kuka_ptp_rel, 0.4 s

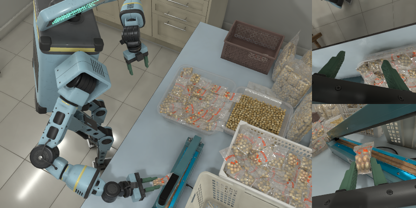R joints -38 32 49 96 137 -36 90, 240 -641 872, 94 1 -33, 1 -100 0, 28. L joints 114 4 -93 113 -93 75 -145, 321 -97 1010, 6 -21 -98, 96 27 0, 80. Torso joints 466. Camera 112 -1061 2179, 16 53 -84, 95 -30 0

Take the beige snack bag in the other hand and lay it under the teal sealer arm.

R: PTP_REL {A1 8.39, A2 1.92, A3 -4.56, A4 -3.63, A5 -0.55, A6 1.57, A7 -1.32}
R: GRIP(27.9)
L: PTP_REL {A1 0.01, A2 0.03, A3 0.01, A4 0.06, A5 -0.01, A6 0.00, A7 0.04}
